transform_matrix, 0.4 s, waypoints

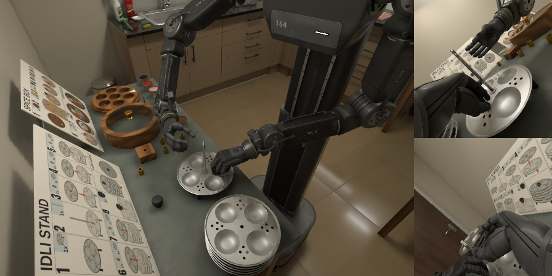R 430 -137 152, -26 96 -4, 97 26 -1, 27, tips 13 20 104, 18 59 105, 3 59 105, -11 60 102, -23 62 92. L 390 -46 45, 38 -21 -90, -79 44 -43, 1, tips 12 -33 104, 20 -46 105, 5 -47 106, -8 -34 56, -18 -33 50. Base. Camera 746 297 632, -50 -55 -67, -72 69 -2
right matrix: -0.001 0.965 -0.261 0.430 0.041 0.261 0.964 -0.137 0.999 -0.010 -0.040 0.152; gripper: 0.027; thumb: 0.013 0.020 0.104; index: 0.018 0.059 0.105; middle: 0.003 0.059 0.105; ring: -0.011 0.060 0.102; little: -0.023 0.062 0.092
left matrix: -0.486 -0.789 0.375 0.390 -0.874 0.440 -0.207 -0.046 -0.001 -0.429 -0.903 0.045; gripper: 0.001; thumb: 0.012 -0.033 0.104; index: 0.020 -0.046 0.105; middle: 0.005 -0.047 0.106; ring: -0.008 -0.034 0.056; little: -0.018 -0.033 0.050
base: 0.000 0.000 0.000

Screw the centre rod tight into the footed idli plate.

right matrix: -0.008 0.965 -0.264 0.418 0.029 0.264 0.964 -0.093 1.000 0.000 -0.030 0.142; index: 0.018 0.060 0.105; middle: 0.003 0.060 0.105; ring: -0.010 0.060 0.102; little: -0.023 0.061 0.092
left matrix: -0.484 -0.795 0.365 0.390 -0.875 0.440 -0.204 -0.045 0.001 -0.418 -0.908 0.040; gripper: 0.016; thumb: 0.012 -0.018 0.107; index: 0.020 -0.047 0.105; middle: 0.005 -0.047 0.105; ring: -0.009 -0.033 0.056; little: -0.018 -0.032 0.051
base: 0.001 0.001 0.001
